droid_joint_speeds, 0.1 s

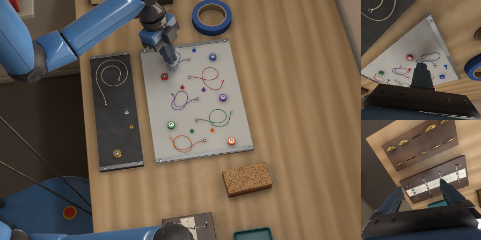R joints -4 8 100 0 -109 4, 481 -188 93, 0 0 -100, 0 100 0, 94. L joints 38 0 101 17 -94 -69, 418 398 50, 26 -16 -95, 54 84 0, 2. Torso joints 727. Base. Camera 538 -501 1372, -5 47 -88, 100 7 -2

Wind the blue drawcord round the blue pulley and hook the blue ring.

[0.00, 0.00, 0.00, 0.00, 0.00, 0.00, 0.00, -0.13, 0.36, -0.18, -0.01, -0.14, 0.25, 1.00, -0.001, 0.000, 0.000, 0.00]
